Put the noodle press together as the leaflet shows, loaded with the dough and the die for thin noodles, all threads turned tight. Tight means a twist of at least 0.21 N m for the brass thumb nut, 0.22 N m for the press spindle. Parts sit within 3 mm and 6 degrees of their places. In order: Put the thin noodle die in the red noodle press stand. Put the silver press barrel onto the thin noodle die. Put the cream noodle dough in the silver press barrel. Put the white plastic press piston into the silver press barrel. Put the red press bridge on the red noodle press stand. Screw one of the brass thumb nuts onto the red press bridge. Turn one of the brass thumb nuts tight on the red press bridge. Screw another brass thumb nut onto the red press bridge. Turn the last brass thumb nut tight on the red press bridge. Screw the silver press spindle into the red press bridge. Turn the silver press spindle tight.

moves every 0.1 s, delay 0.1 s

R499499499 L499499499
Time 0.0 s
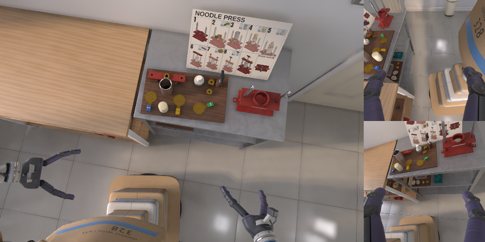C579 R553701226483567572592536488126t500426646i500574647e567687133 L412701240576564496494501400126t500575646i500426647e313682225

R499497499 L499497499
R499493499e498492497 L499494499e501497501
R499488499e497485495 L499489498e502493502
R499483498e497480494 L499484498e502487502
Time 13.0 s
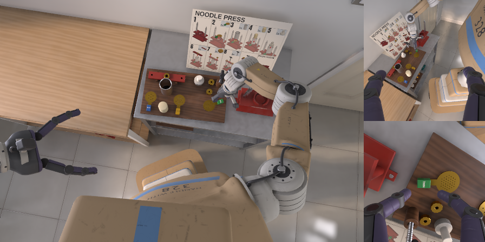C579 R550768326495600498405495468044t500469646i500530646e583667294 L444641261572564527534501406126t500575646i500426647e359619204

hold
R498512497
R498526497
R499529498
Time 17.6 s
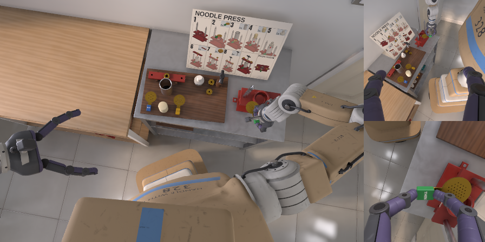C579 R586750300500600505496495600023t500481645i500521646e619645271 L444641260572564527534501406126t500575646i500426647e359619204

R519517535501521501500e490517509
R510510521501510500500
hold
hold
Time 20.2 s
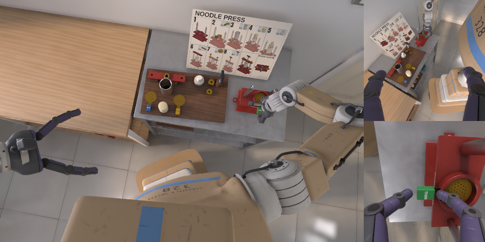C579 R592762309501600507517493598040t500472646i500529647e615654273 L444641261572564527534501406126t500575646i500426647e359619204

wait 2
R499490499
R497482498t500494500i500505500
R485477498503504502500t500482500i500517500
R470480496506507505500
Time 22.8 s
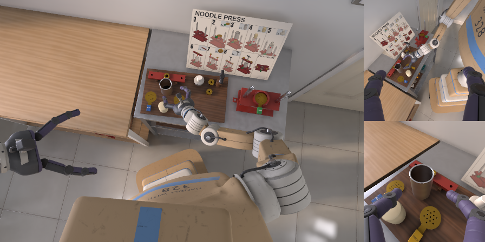C579 R489756329458558570586500551075t500454646i500546647e571697265 L444641261572564527534501406126t500575646i500426647e359619204

hold
hold
hold
hold
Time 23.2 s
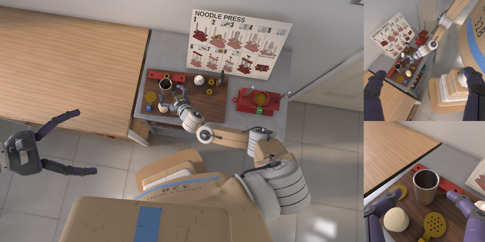C579 R489756330458558570586500551075t500454646i500546647e570697265 L444641261572564527534501406126t500575646i500426647e359619204

R501499500
R501500501
hold
hold
R501498499
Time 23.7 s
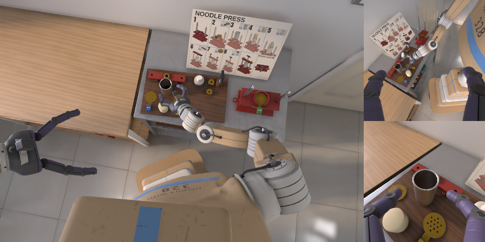C579 R489756330458558570586500551075t500454646i500546647e570697265 L444641261572564527534501406126t500575646i500426647e359619204

hold
R500504503
R496513511
R492518517
R491520517
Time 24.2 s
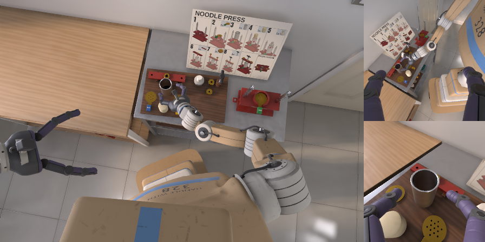C579 R487761334458557570586500551075t500454646i500546647e565697266 L444641261572564527534501406126t500575646i500426647e359619204

R493517514
R495513511
R497508507
R499503502
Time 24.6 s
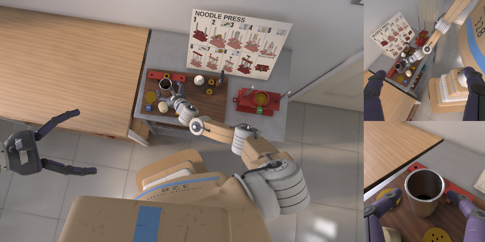C579 R484767340458557570586500551075t500454646i500546647e556697267 L444641261572564527534501406126t500575646i500426647e359619204

hold
R501499499
Rt500504500i500495500
hold
Rt500504500i500495500
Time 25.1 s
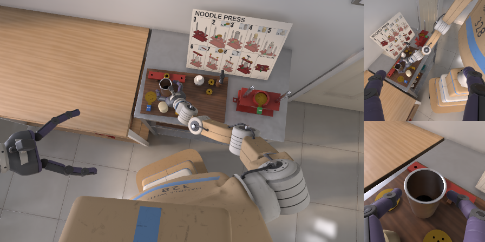C579 R484768340458558570586500551071t500456646i500544647e556697267 L444641261572564527534501406126t500575646i500426647e359619204

Rt500504500i500495500
Rt500504500i500495500
Rt500505500i500495500
Rt500505500i500495500
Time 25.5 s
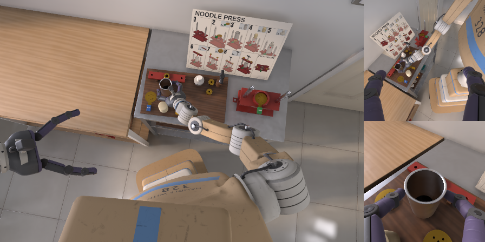C579 R484768340458558570586500551061t500461646i500538647e556697267 L444641261572564527534501406126t500575646i500426647e359619204

Rt500505500i500495500
Rt500505500i500495500
Rt500501500i500498500
Rt500507498i500489498
Rt500514497i500479495
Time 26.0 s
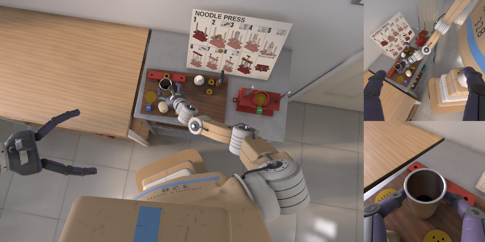C579 R484768340458558570586500551053t500465646i500535647e556697267 L444641261572564527534501406126t500575646i500426647e359619204

Rt500518495i500474492
Ri500475493
Rt500518496i500474493
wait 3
R501491499
R501483499e511497506
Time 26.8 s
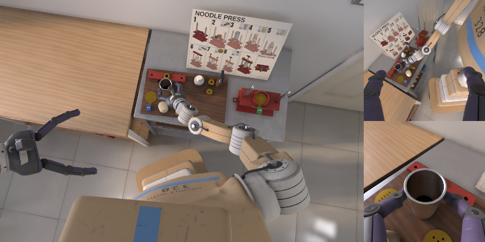C579 R484767340458558570586500551050t500467646i500534646e556697267 L444641261572564527534501406126t500575646i500426647e359619204

R501472500e517495509
R501463500e520494509
R501458500e520494508
R501462499e515494507
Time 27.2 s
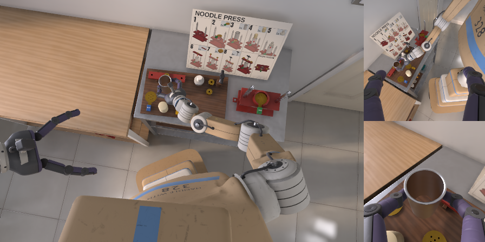C579 R484754339458558570586500551050t500467646i500534646e565695270 L444641261572564527534501406126t500575646i500426647e359619204

R501474500
hold
hold
R500498499
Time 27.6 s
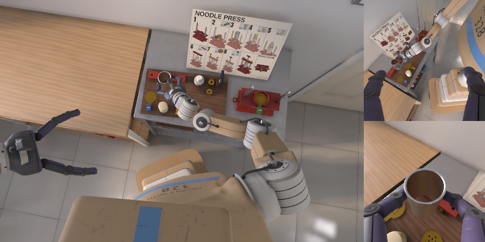C579 R484748340458558570586500551050t500467646i500534646e567694271 L444641261572564527534501406126t500575646i500426647e359619204

B500500498
B500500489
B500500473
B500500458
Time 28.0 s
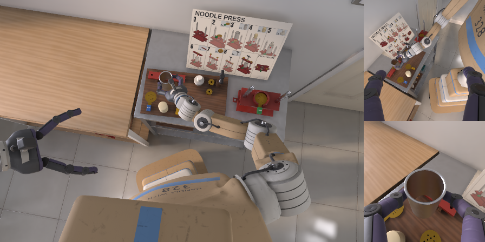C579 R488748340460558572588500548050t500467646i500534646e569694269 L445641262573564524531501405126t500575646i500426647e359619209

B500500453
B500500461
B500500478
hold
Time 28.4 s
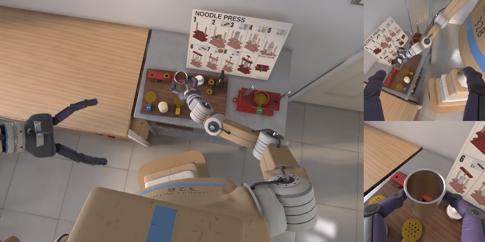C579 R503748340468558575592500539050t500467646i500534646e576694261 L452641267575564516521501402126t500575646i500426647e361619223

hold
hold
hold
hold
R520497491500503500500
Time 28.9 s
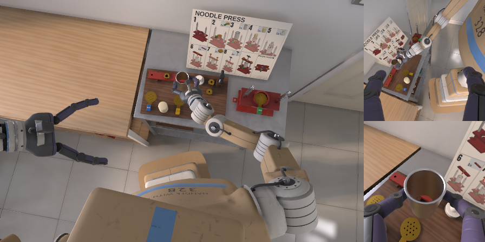C579 R503748340468558575592500539050t500467646i500534646e576694260 L452641267575564517521501402126t500575646i500426647e361619223

R539495483499507500500
R551495479499509500500
R553494479500510500500e535493484
R554495479500510499500
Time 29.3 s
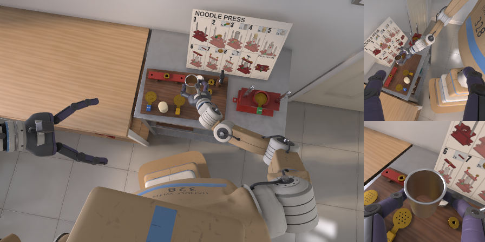C579 R519746334475559577595501530050t500467646i500534646e590693254 L452641267575564517521501402126t500575646i500426647e361619223

R553495479500510499500
R555495478500510500500
R554494478500510500500
R553494479500510500500e528483485
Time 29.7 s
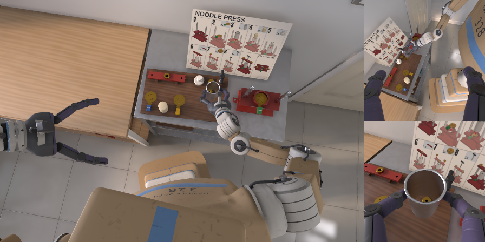C579 R541745325486559579599501517050t500467646i500534646e603687246 L452641267575564516521501402126t500575646i500426647e361619223

R554494479501510500500e527481486
R553495479501510499500e525480486
R554495478501511499500e524479486
R553495480501510499500
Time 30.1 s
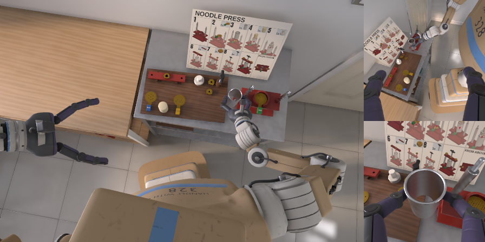C579 R563743317497559581600500503050t500467646i500534646e615678240 L452641267575564517521501402126t500575646i500426647e361619223

R554495482501510500500
R554497494501510500500
R550499510502510499500
R536502526501507499500
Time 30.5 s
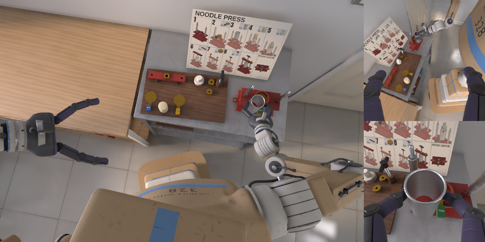C579 R586742313508558581599501490050t500467646i500534646e622669238 L452641267575564517521501402126t500575646i500426647e361619223

R523503534500504500500
R510501524500502500500
R503498509
hold
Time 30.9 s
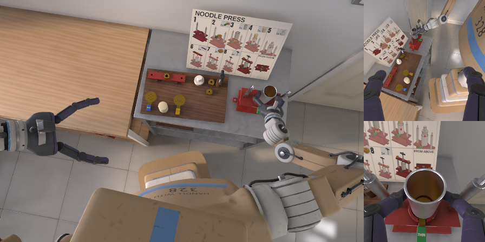C579 R594744324513557581599500484050t500467646i500534646e622667242 L453641268575564516521501402126t500575646i500426647e361619223

hold
R499499498
hold
R499500499
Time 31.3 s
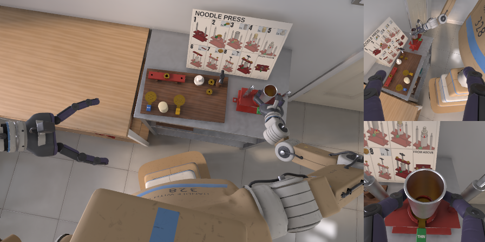C579 R594743324513557581599500484050t500467646i500534646e622667242 L453641267575564517521501402126t500575646i500426647e361619223

R498503498
R497506497
R498507498
R499508499
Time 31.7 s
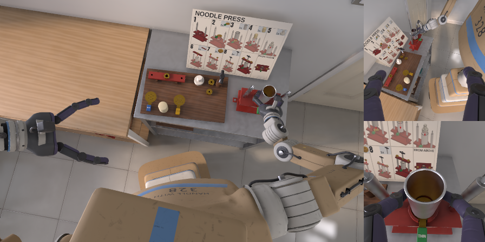C579 R594746323513558581599500484050t500467646i500534646e621670241 L453641267575564517521501402126t500575646i500426647e361619223

R499509499
R499507498
R499502498
hold
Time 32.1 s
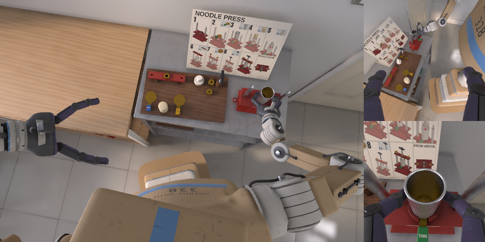C579 R594749323513557581599500484050t500467646i500534646e619672241 L453641267575564517521501402126t500575646i500426647e361619223

hold
Rt500509498i500486497
Rt500501500i500499500
Rt500498500i500502500
Rt500496500i500504500
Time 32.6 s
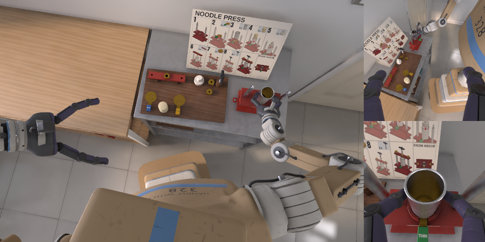C579 R594749323513557581599500484054t500465646i500536647e619672241 L452641267575564517521501402126t500575646i500426647e361619223

R500499499t500490500i500509500
Rt500490500i500509500
Rt500494500i500506500
Ri500502500
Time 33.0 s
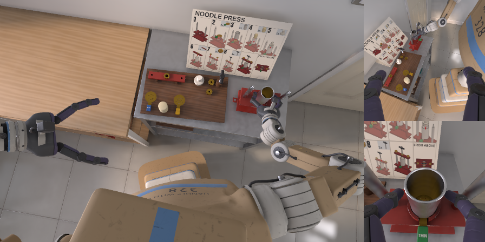C579 R594749323513558581599500484073t500455646i500544647e619672241 L452641267575564517521501402126t500575646i500426647e361619223

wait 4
R499498498
hold
R499498498
hold
hold
R499493492e502497501
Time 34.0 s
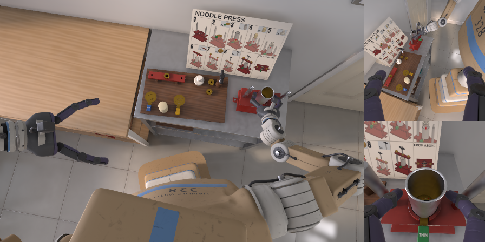C579 R593749323513558581599500484073t500455646i500544647e619672241 L452641267575564517521501402126t500575646i500426647e361619223

R496488483e505493498
R491481473500499500500e507491494
R484479468500497499500t500505500i500495500e506493491
R468487474499492499500
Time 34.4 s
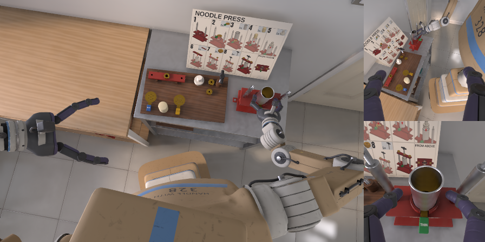C579 R591744315512558581599500485072t500455646i500544647e622668239 L453641267575564516521501402126t500575646i500426647e361619223

R453497486499488500500t500505500i500495500
R444505494498486500500i500496500
R443507497498485500500t500508499i500488499
R444508498499485500500t500504500i500495500
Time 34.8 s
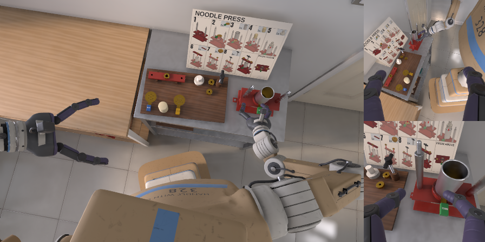C579 R572744310499560580600499502060t500461646i500538647e617676237 L452641267575564517521501402126t500575646i500426647e361619223

R445508497499485501500t500499500i500502500e483519507
R445508497499485501500e482518509
R445508498499485501500e481517510
R445509498500485500500e479517509
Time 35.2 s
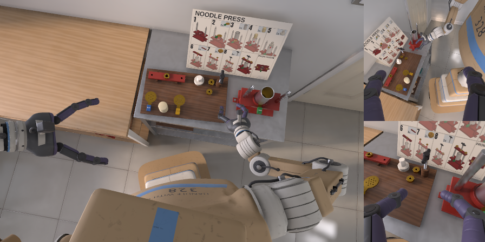C579 R549748309483561577598500522058t500462646i500537646e609684240 L452641267575564517521501402126t500575646i500426647e361619223

R444509498500484501500
R445508498500484501500
R445508498500485501500
R446508498501485501500
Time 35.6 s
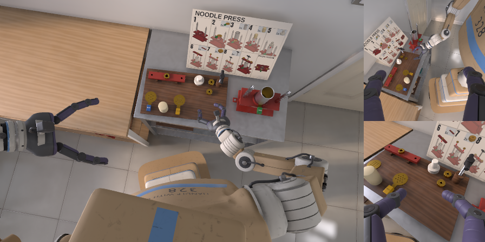C579 R525752309466560572591500542059t500462646i500538646e599691243 L452641267575564517521501402126t500575646i500426647e361619223

R445508498501485501500e472511515
R445508498502485502500e470509517
R446508498502486502500e468509516
R449508498501490501500e464510511
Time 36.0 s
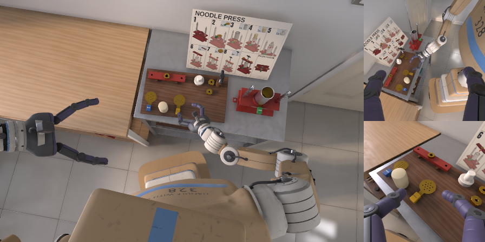C579 R502756308451558565580500560059t500462646i500538646e586696249 L452641267575564517521501402126t500575646i500426647e361619223

R456507498e464510506
R474503498
R491500498
hold
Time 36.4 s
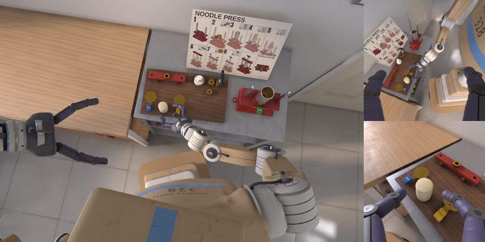C579 R486759307447558562576500565059t500462646i500538646e576699250 L452641267575564517521501402126t500575646i500426647e361619223

hold
hold
hold
R502499500
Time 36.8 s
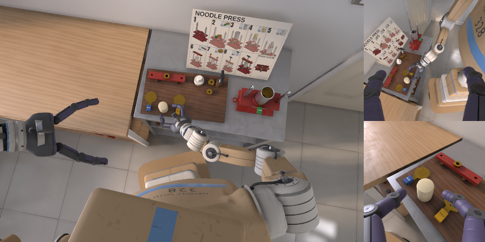C579 R487758307447558562576500565059t500462646i500538646e576699250 L452641267575564517521501402126t500575646i500426647e361619223

hold
hold
hold
R496508507
R491518514
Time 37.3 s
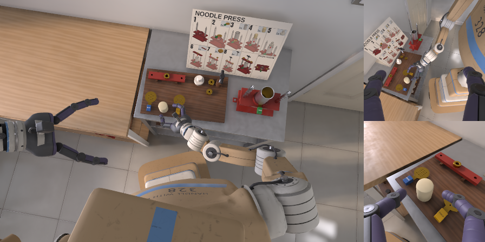C579 R487759308447558562576500565059t500462646i500538646e575699250 L452641267575564517521501402126t500575646i500426647e361619223

R488521516
R489520514
R491515511
R494511508
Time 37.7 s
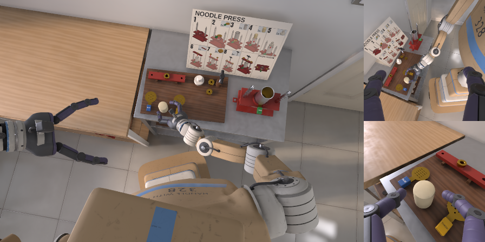C579 R482768314447557562576500565059t500462646i500538646e564700252 L452641267575564517521501402126t500575646i500426647e361619223

R497505504
hold
R501499499
Rt500505500i500495500
